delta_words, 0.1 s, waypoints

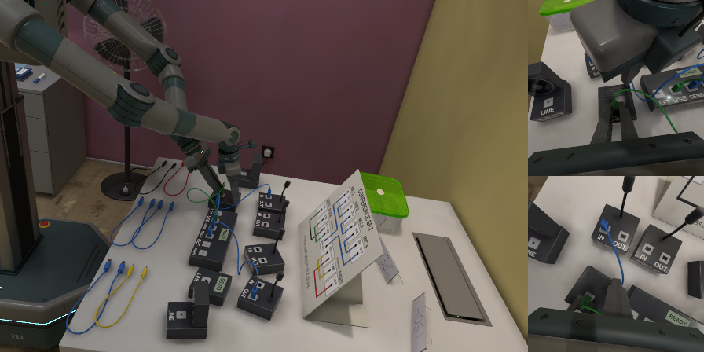R 37 887 1314, 24 97 4, 23 -2 -97, 0. L -28 888 1364, 61 78 -12, -19 0 -98, 15. Base. Camera 949, 8 51 86, 99 -15 0

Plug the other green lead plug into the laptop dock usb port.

R right 1 down 1 tipaway 0 L down 9 cw 1 tipleft 1 close 15 B500500500
